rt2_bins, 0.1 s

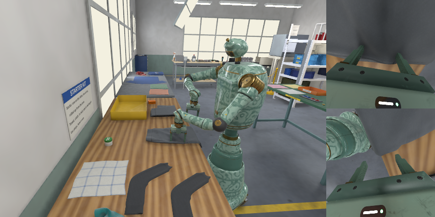R 312 -123 904, 5 0 -100, 99 -13 5, 80. L 465 105 816, 0 0 -100, -99 15 0, 90. Base. Camera 684 1250 1518, -8 -93 -36, -100 8 2

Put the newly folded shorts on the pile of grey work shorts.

0 141 131 127 128 129 128 66 128 128 128 128 128 128 46 128 128 128
